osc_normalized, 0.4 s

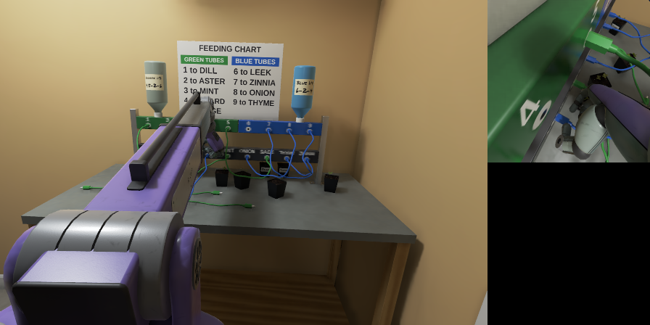R 783 343 121, 15 59 -80, 38 -78 -50, 8, tips 17 28 104, 18 68 105, 7 34 83, -9 30 77, -18 31 69. Base. Camera -114 -226 402, 88 39 -28, 42 -91 3

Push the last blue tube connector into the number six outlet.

[-0.267, -0.062, 0.188, -0.091, -0.045, 0.070, 0.82, 0.000, 0.000, 0.000, 0.000, 0.000, 0.000, -0.006, 0.004, 0.014, 0.000, 0.000, 0.000, 0.000, 0.000, 0.000, 0.000, 0.000, 0.000]
